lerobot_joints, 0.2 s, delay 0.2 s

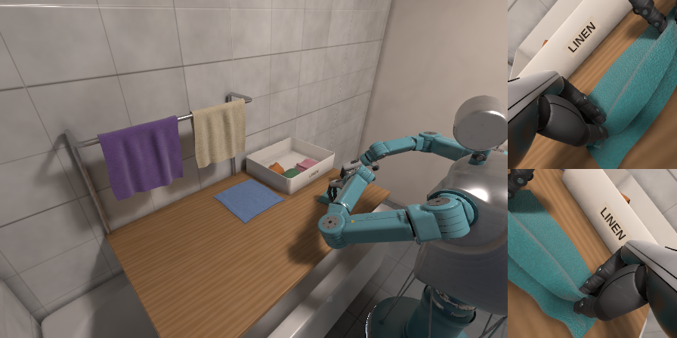R joints 93 36 -87 107 52 -64 52, 567 -76 30, 0 1 -100, 90 44 1, 7, tips 16 29 126, 21 50 125, 4 53 126. L joints 71 32 -65 122 33 -97 69, 515 96 31, 0 -1 -100, -100 6 0, 1, tips 15 -37 126, 22 -52 126, 4 -52 126. Torso joints 185. Base. Camera 24 974 762, 67 -53 -51, -63 -78 -1
{"right_j1.pos": 93.0, "right_j2.pos": 35.6, "right_j3.pos": -87.2, "right_j4.pos": 107.3, "right_j5.pos": 52.0, "right_j6.pos": -63.5, "right_j7.pos": 52.4, "right_grip.pos": 7, "right_thumb_x.pos": 15.7, "right_thumb_y.pos": 29.5, "right_thumb_z.pos": 125.8, "right_index_x.pos": 20.7, "right_index_y.pos": 49.6, "right_index_z.pos": 125.3, "right_middle_x.pos": 4.0, "right_middle_y.pos": 53.4, "right_middle_z.pos": 126.2, "left_j1.pos": 70.9, "left_j2.pos": 31.9, "left_j3.pos": -64.8, "left_j4.pos": 122.0, "left_j5.pos": 32.6, "left_j6.pos": -96.8, "left_j7.pos": 68.6, "left_grip.pos": 1, "left_thumb_x.pos": 15.1, "left_thumb_y.pos": -36.5, "left_thumb_z.pos": 125.5, "left_index_x.pos": 21.6, "left_index_y.pos": -52.4, "left_index_z.pos": 126.0, "left_middle_x.pos": 3.6, "left_middle_y.pos": -52.1, "left_middle_z.pos": 125.5, "t1.pos": 185.1, "forward.pos": 0.0, "left.pos": 0.0, "turn_left.pos": 0.0}

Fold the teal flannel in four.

{"right_j1.pos": 98.0, "right_j2.pos": 32.2, "right_j3.pos": -85.9, "right_j4.pos": 98.5, "right_j5.pos": 69.4, "right_j6.pos": -68.8, "right_j7.pos": 43.8, "right_grip.pos": 0, "right_thumb_x.pos": 15.7, "right_thumb_y.pos": 45.0, "right_thumb_z.pos": 121.8, "right_index_x.pos": 20.5, "right_index_y.pos": 43.0, "right_index_z.pos": 123.2, "right_middle_x.pos": 4.0, "right_middle_y.pos": 48.6, "right_middle_z.pos": 124.0, "left_j1.pos": 74.6, "left_j2.pos": 29.6, "left_j3.pos": -58.5, "left_j4.pos": 113.8, "left_j5.pos": 48.1, "left_j6.pos": -100.4, "left_j7.pos": 63.9, "left_grip.pos": 0, "left_thumb_x.pos": 16.0, "left_thumb_y.pos": -49.3, "left_thumb_z.pos": 121.9, "left_index_x.pos": 20.6, "left_index_y.pos": -44.1, "left_index_z.pos": 122.9, "left_middle_x.pos": 4.1, "left_middle_y.pos": -48.4, "left_middle_z.pos": 124.0, "t1.pos": 185.4, "forward.pos": 0.0, "left.pos": 0.0, "turn_left.pos": 0.0}
